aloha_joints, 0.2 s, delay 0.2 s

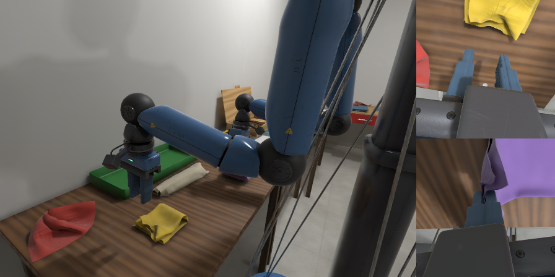R joints -11 -15 118 10 -100 13, 332 -126 102, 0 17 -98, 0 -98 -17, 3. L joints 16 -5 114 1 -106 -106, 397 305 132, 5 0 -100, -100 -1 -5, 30. Torso joints 765. Base. Camera -2 626 456, 50 -80 -32, -84 -54 4
[0.282, -0.085, 1.994, 0.014, -1.858, -1.842, 0.32, -0.198, -0.270, 2.059, 0.175, -1.752, 0.234, 0.04, 0.765, 0.000, 0.000, 0.000]

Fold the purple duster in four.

[0.282, -0.085, 1.994, 0.014, -1.858, -1.842, 0.32, 0.049, -0.282, 2.059, 0.300, -1.785, 0.015, 0.05, 0.765, 0.000, 0.000, 0.000]
